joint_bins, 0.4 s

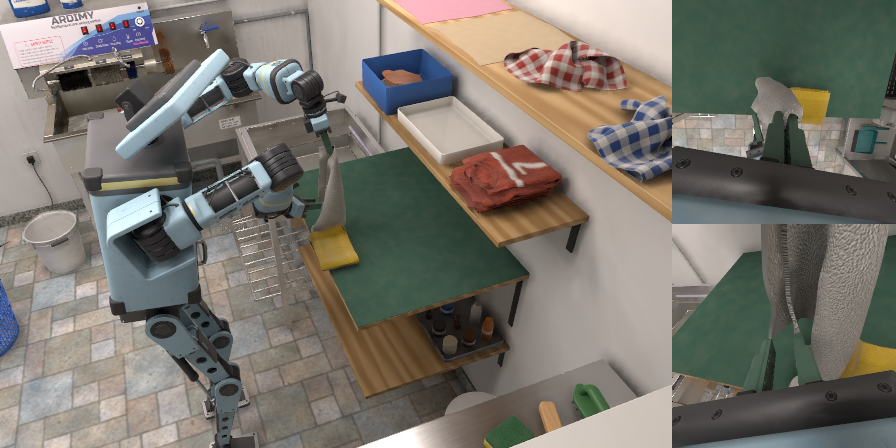R joints 116 -8 -138 110 -163 68 138, 467 69 992, 83 33 -45, 37 -93 1, 22. L joints 116 18 -89 80 97 -88 57, 521 43 1206, 21 -11 -97, -13 -99 8, 3. Torso joints 512. Base. Camera 152 -1346 2092, 20 74 -64, 95 -30 -5

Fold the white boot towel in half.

121 131 129 115 125 120 121 44 128 128 128 128 128 128 128 0 128 128 128 128
